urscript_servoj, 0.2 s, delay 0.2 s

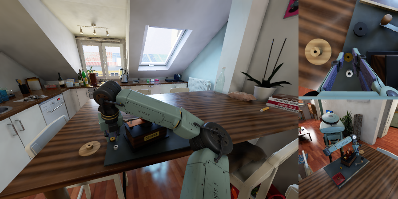R joints 24 107 -58 113 -77 99 51, 585 278 34, 25 23 -94, 69 -72 1, 23. Torso joints 600. Base. Head 13 19. Camera 247 21 353, 92 21 -32, 22 -97 0
servoj([0.4145, 1.8653, -1.0116, 1.9693, -1.3407, 1.7337, 0.8986])
rq_move(206)
set_torso([0.600])
set_base([0.000, 0.000, 0.0000])
set_head([0.2257, 0.3308])

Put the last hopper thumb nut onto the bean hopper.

servoj([0.4051, 1.8906, -0.9926, 1.9342, -1.3192, 1.7508, 0.8883])
rq_move(227)
set_base([0.000, 0.000, 0.0002])
